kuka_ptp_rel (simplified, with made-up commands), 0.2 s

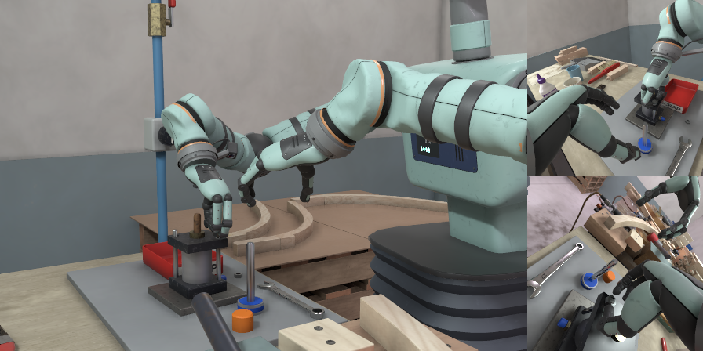R joints 67 29 -39 86 115 -98 -9, 502 -2 113, -1 0 -100, -11 99 0, 11, tips 14 20 91, 15 52 92, 6 37 59. L joints 54 76 -36 130 91 -61 85, 449 130 200, -11 -56 -82, -98 20 0, 60, tips 12 -3 105, 20 -75 105, 6 -76 105. Torso joints 221. Base. Camera 705 865 346, -30 -94 -15, -95 31 0

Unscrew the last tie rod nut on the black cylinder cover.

R: GRIP(10.8)
R: SET_thumb({thumb_x 0.1, thumb_y 3.9, thumb_z 0.0})
R: SET_index({index_x 0.5, index_y 2.1, index_z 0.0})
R: SET_middle({middle_x 0.0, middle_y 0.0, middle_z 1.9})
L: GRIP(60.3)
